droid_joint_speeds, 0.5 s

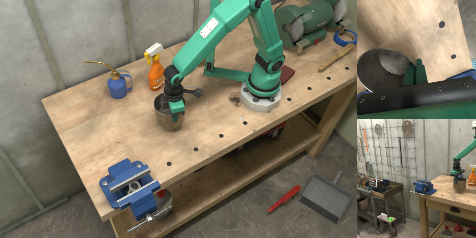R joints 49 19 113 48 13, 271 -311 104, 0 0 -100, 88 47 0, 3. Camera 1057 -116 1119, -61 -14 -78, -22 97 0

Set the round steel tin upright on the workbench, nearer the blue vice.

[-0.20, 0.18, -0.26, 0.09, 0.00, 0.99]
